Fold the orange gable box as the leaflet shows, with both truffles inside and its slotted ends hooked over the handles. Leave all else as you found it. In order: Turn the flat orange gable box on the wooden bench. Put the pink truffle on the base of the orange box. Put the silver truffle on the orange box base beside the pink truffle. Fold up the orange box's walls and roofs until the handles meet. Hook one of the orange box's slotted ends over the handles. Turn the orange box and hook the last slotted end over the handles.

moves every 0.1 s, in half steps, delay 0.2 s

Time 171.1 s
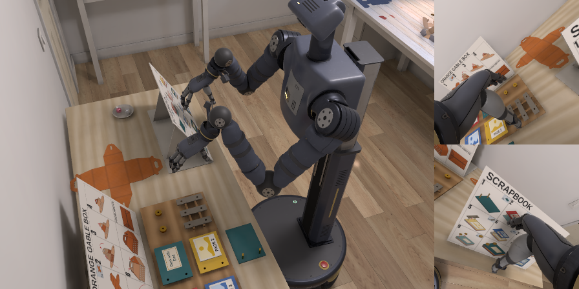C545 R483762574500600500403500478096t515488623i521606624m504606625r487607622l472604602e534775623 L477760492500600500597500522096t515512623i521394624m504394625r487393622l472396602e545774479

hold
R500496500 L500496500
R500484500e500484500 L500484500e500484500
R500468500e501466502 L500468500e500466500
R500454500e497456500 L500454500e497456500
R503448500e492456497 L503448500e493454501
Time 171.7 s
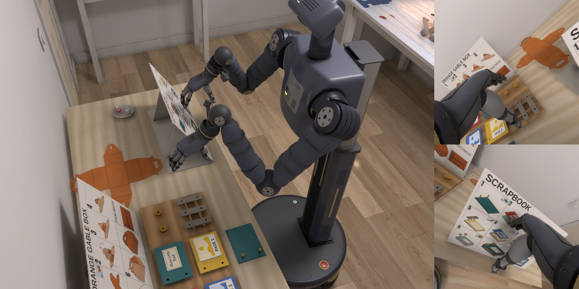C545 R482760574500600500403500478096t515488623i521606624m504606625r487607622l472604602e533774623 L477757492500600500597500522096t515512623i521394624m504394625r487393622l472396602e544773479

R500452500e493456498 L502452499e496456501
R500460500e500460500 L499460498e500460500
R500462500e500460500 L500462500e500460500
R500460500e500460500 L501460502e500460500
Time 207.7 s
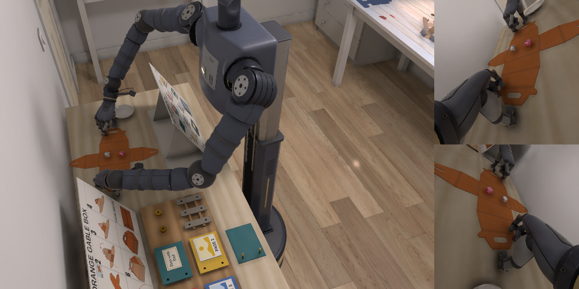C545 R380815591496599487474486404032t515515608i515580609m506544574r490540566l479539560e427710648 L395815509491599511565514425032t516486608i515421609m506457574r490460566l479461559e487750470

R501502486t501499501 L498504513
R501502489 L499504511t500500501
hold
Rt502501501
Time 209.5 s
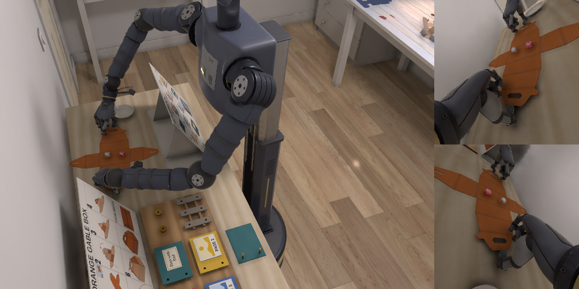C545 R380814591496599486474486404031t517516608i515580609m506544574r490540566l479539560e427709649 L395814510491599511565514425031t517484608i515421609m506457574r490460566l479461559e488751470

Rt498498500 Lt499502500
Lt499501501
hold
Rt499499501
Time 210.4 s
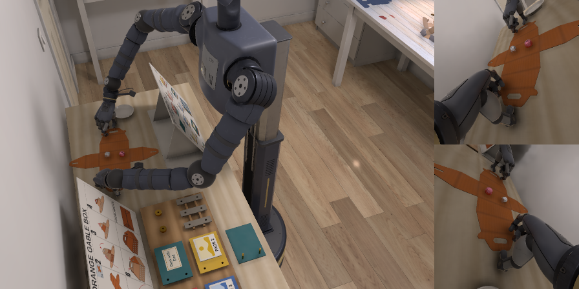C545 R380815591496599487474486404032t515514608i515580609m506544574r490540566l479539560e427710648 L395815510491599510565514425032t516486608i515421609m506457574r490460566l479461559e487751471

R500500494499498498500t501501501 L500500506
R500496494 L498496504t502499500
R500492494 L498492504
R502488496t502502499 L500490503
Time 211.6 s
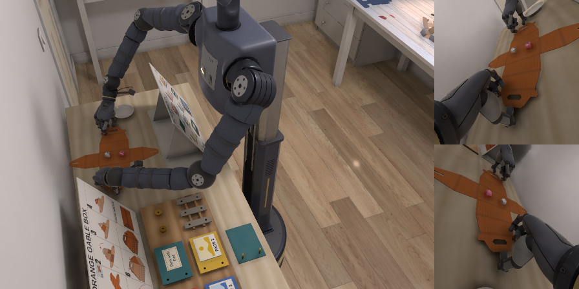C545 R380813590496599487475486404033t515513609i515580609m506544574r490540566l479539560e427708649 L395813511491599510565514425033t515486608i515421609m506457574r490460566l479461559e488751470

hold
Rt503504499
R502496493 L498494507t503497498
R502492493 L499490508
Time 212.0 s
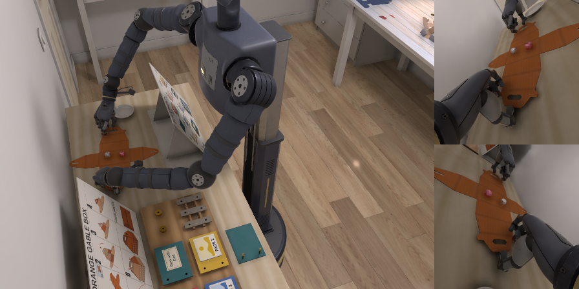C545 R380813591496599487475487404033t515514608i515580609m506544574r490540566l479539560e427708649 L395813511491599510565514425033t515486608i515421609m506457574r490460566l479461559e488751470

R502488490 L499486508t503496498
R501486489 L499486511t503497499
R502488490 L499488511
Rt502504498
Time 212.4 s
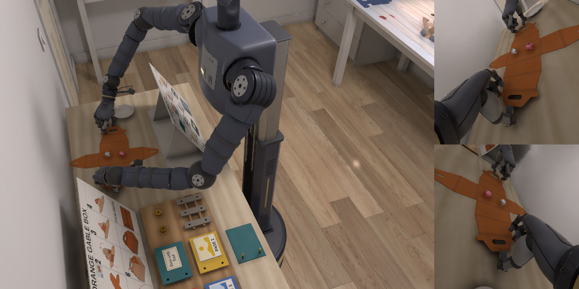C545 R380812590496599487475487404033t516514608i515580609m506544574r490540566l479539560e427707649 L395812511491599510565514425031t516485608i515421609m506457574r490460566l479461559e488751469

R502500499 L501500502
R500502506t501503499 L500504494t502499500
R498506507 L501508492t502499501
R500512506t500501500 L501512492t501500501
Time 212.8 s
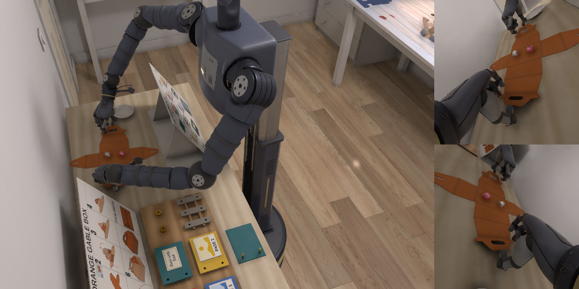C545 R380810590496599487475486404031t517516607i515580609m506544574r490540566l479539560e427706650 L395810511491599510565514425031t516484607i515421609m506457574r490460566l479461559e488751469

R501518504t500500501 L502516493t500500501
R500522503t500499501 L502520499
R500518500t499498501 L501518502t498501500
R500510497t499498501 L500512503
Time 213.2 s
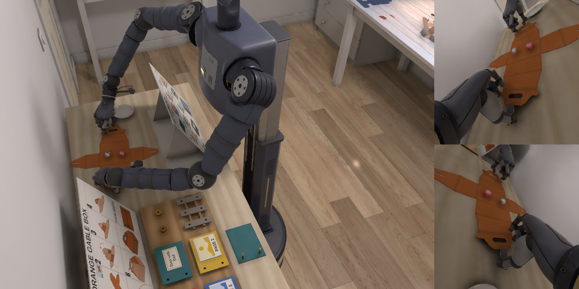C545 R380813591497599486475486404030t517517607i515580609m506544574r490540566l479539560e427709648 L395813510491599511565514425031t518484608i515421609m506457574r490460566l479461559e488751470

Lt498501500
R500502500
Rt499498500 Lt499501501
hold
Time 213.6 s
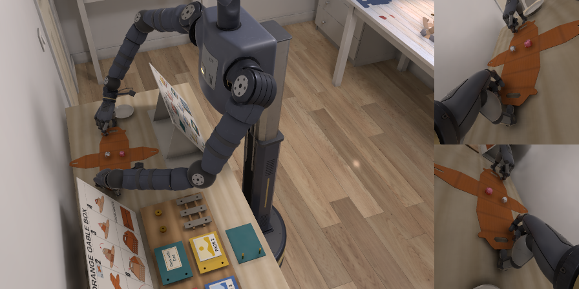C545 R380815591496599486475486404031t516516608i515580609m506544574r490540566l479539560e427710648 L395815510491599511565514425031t516485608i515421609m506457574r490460566l479461559e488751470

hold
R500500497t500498501 L500502503
R502496490 L499498508t499501501
R502496490 L499498508t499501501
L500498506500498500500
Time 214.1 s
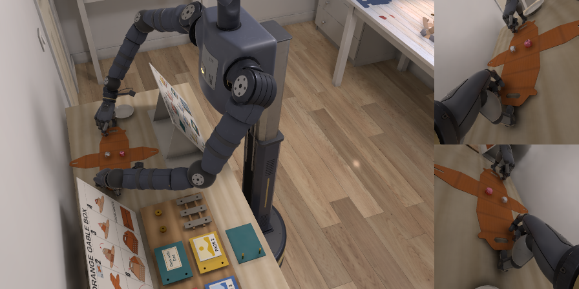C545 R380815591497599487474486404033t515514608i515580609m506544574r490540566l479539560e427710648 L395815511491599510565514425032t515486608i515421609m506457574r490460566l479461559e488751471

Rt501501500
Rt501502500 Lt501499500
hold
R499494496 L501496502t502498499
R500488494t501502499 L501490502
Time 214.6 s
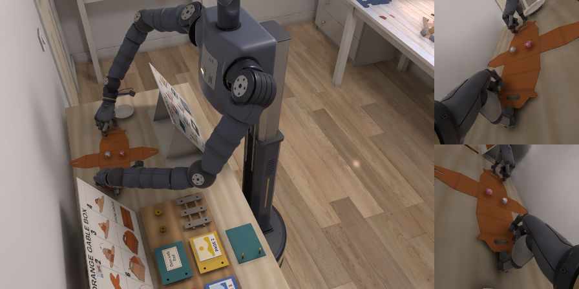C545 R380815590497599487475486404034t515513609i515580609m506544574r490540566l479539560e427710648 L395815511491599510566514426033t514487609i515421609m506457574r490460566l479461559e488751471

R502482496 L500482503
R502476496t501502499 L500476503t502499499
R500470494498500501500 L498470504501500502500t502499499
R501466492t501501499 L499464508
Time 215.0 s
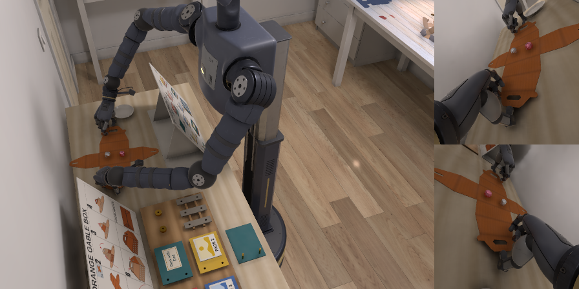C545 R380812590497599487475486404033t515514609i515580609m506544574r490540566l479539560e427708649 L395813511491599510566514426032t515486608i515421609m506457574r490460566l479461559e488751470

R502462487496500501500 L498460513503500503500
R503458482491500502500t501501500 L497458515507500505500
R505456478489500502500 L497456521508500506500
R505454475489500502500 L495456525509500508500
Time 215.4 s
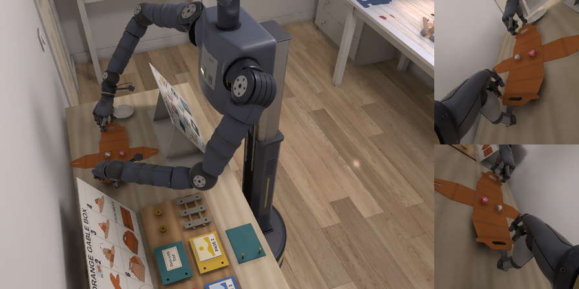C545 R380805588496599485475484404032t516515608i515580609m506544574r490540566l479539560e427703651 L395805513489599511565516426032t516485608i515421609m506457574r490460566l479461559e489751468

R506454474484500503500t501500500 L495456528513500512500t500500501
R506456471477500507500 L496456530519500516500
R508460467475500508500 L497460534519500516500
R510466462477500507500 L494466539517500514500
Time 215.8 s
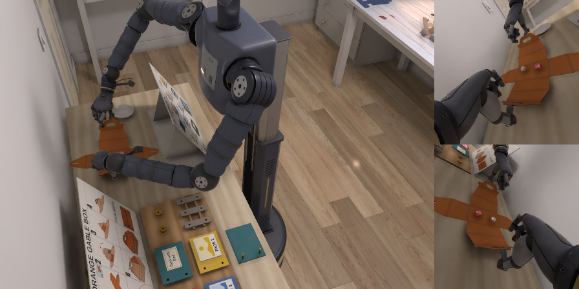C545 R381795583494597475475475406032t516515608i515580609m506544574r490540566l479539560e430700655 L393795519483597519564526427032t516485608i515421609m506457574r490460566l479461559e491752468

R510470460483502504500e504504502 L494470542515498511500
R507474459487506503500 L491472542511494509500
R506476458491510502500t500500501 L490476540507490508500
R506480458494514502500 L491480539505486506500
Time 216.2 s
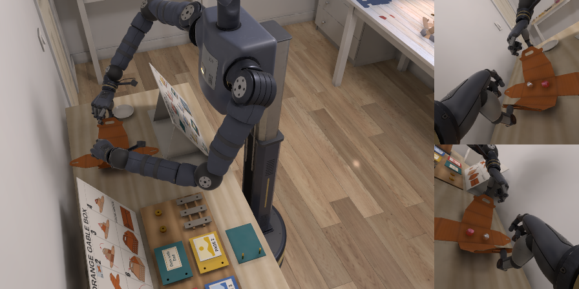C545 R383787574489591460476459412032t516515608i515580609m506544574r490540566l479539560e433702657 L392787527473591531561541432032t516486609i515421609m506457574r490460566l479461559e493754472

R505486466496514501500t499499501 L493486532503486503500
R505494478497510500500 L495492522501490502500
R501498486498506501500 L495496512501494502500
hold
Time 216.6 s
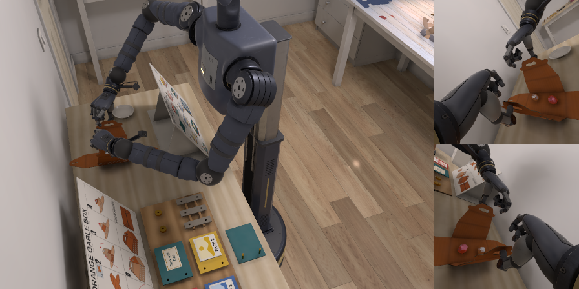C545 R384782565484589457469454417032t516515609i515580609m506544574r490540566l479539560e435704658 L390782536466589532565546439032t516486609i515421609m506457574r490460566l479461559e494756478

hold
Rt500500499 Lt500500499
hold
Rt500501499
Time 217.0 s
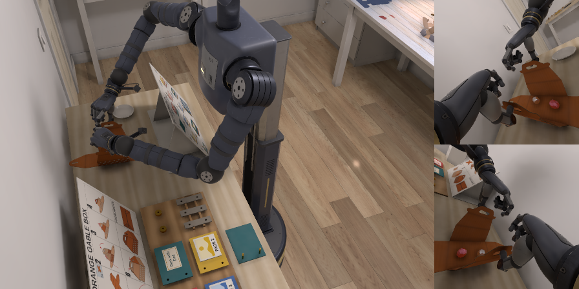C545 R384782564482588457467453418033t515514609i515580609m506544574r490540566l479539560e435705658 L389782537465588531566547441032t516485609i515421609m506457574r490460566l479461559e495756480

Lt499500500
R500502500 L501504502
R499510496 L500514506
R500518494500498500500 L498522510
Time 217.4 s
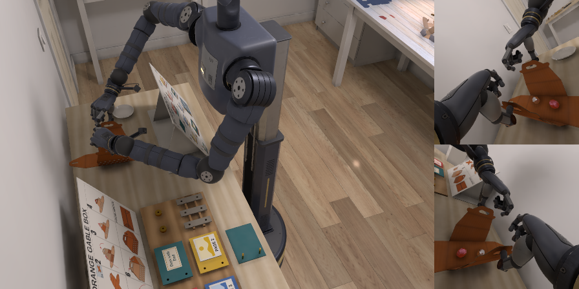C545 R384782564482588456467453418032t515515608i515580609m506544574r490540566l479539560e435705657 L389782537465588531566547441032t515486608i515421609m506457574r490460566l479461559e495756480

R500522497 L498522510
R500518500 L498516507t501500501
R500514500t500499501
hold
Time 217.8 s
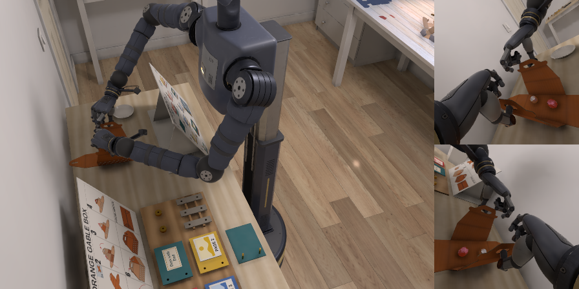C545 R384785563483588456468453418031t516515607i515580609m506544574r490540566l479539560e435707656 L389785539464588531566547441031t515485607i515421609m506457574r490460566l479461559e494756481

hold
Rt500499501
Lt501501500
hold
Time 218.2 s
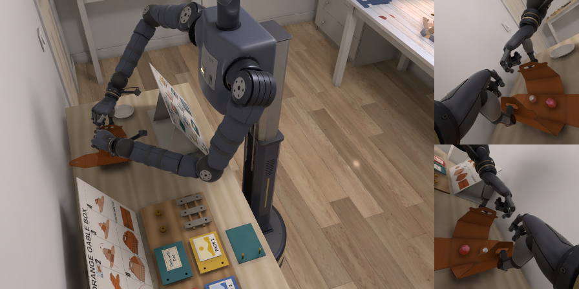C545 R384787563483588456468453418032t515515608i515580609m506544574r490540566l479539560e435708656 L388787539465588531566547441031t515485608i515421609m506457574r490460566l479461559e494756482

Rt501499501
hold
hold
Lt501501501
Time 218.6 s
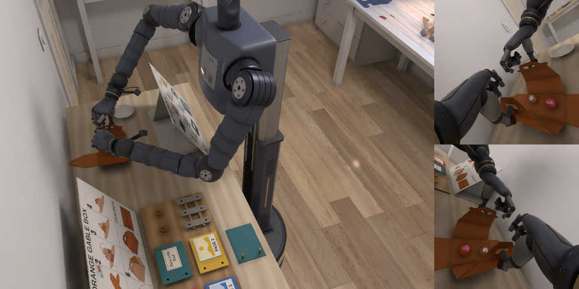C545 R384787563483588456468453418032t515515608i515580609m506544574r490540566l479539560e435708656 L389787539465588531566547441032t516485608i515421609m506457574r490460566l479461559e494756482

R498500501 L500502497
R496504514 L502504487
R494508529 L505508475
R492512543500498500500 L507512459500502500500
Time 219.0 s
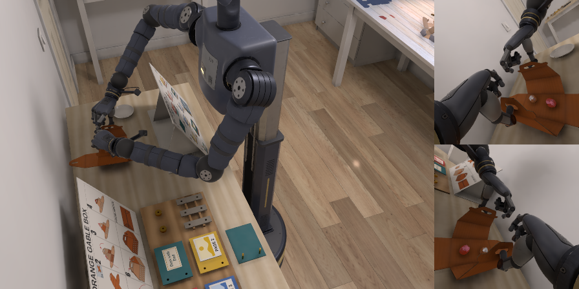C545 R384787564483588456468453418033t516514609i515580609m506544574r490540566l479539560e435708656 L389787539465588531566547441032t516486609i515421609m506457574r490460566l479461559e494756481

R489518552500496500500 L510518450500504500500
R489528554500494500500 L510528447500506500500
R490534556502490499500 L511534446499508498500
R491530560503488497500t500500499 L513528441497512497500t499500499
